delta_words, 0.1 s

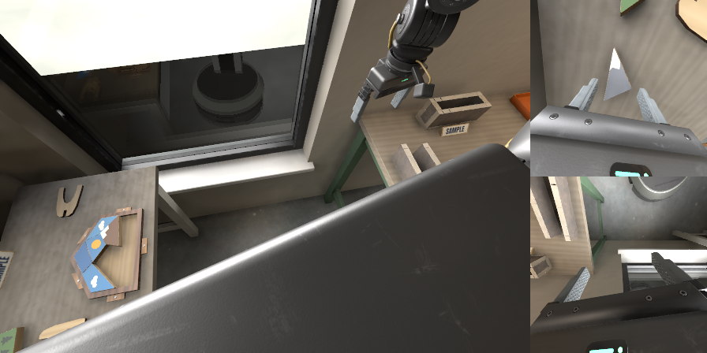R 274 450 428, 0 100 0, -92 0 -40, 110. L -611 728 -240, 0 100 0, 96 0 27, 70. Base. Camera 777, 0 88 47, 100 0 0

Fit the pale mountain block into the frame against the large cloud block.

R right 0 L right 2 down 5 near 1 B500500500
